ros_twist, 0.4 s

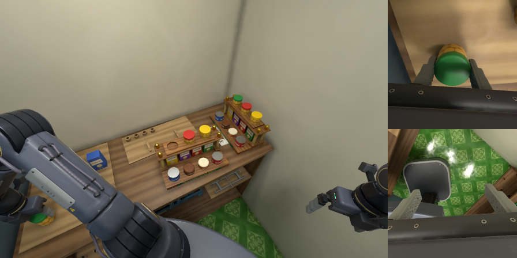R 309 -287 233, 0 0 -100, 0 -100 0, 110. L -28 648 48, 0 0 -100, 64 -77 0, 53. Base. Head 23 46. Camera 45 32 727, 63 27 -73, 39 -92 0

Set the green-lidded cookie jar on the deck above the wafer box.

right_twist: {linear: {x: 0.000, y: 0.001, z: 0.000}, angular: {x: 0.00, y: 0.00, z: 0.00}}
right_gripper: {position: 0.110}
left_twist: {linear: {x: 0.054, y: -0.040, z: 0.128}, angular: {x: 0.00, y: 0.00, z: 0.00}}
left_gripper: {position: 0.043}
cmd_vel: {linear: {x: 0.000, y: 0.000}, angular: {z: 0.000}}
head: {pan: 0.00, tilt: 0.00}
